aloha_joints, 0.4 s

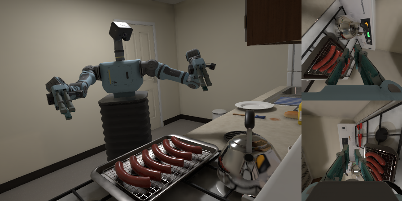R joints 70 -3 40 38 -51 51, 737 -62 289, 78 53 -34, -29 -19 -94, 16. L joints 35 62 106 55 -78 -73, 515 451 309, 82 6 -57, 57 3 82, 16. Torso joints 432. Camera 1362 257 432, -98 -5 -20, -4 100 -9
[0.609, 1.085, 1.846, 0.958, -1.370, -1.279, 0.13, 1.219, -0.057, 0.701, 0.667, -0.883, 0.886, 0.13, 0.432]

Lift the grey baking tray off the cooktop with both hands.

[0.623, 1.084, 1.841, 0.962, -1.380, -1.285, 0.13, 1.226, -0.057, 0.701, 0.664, -0.887, 0.890, 0.13, 0.388]
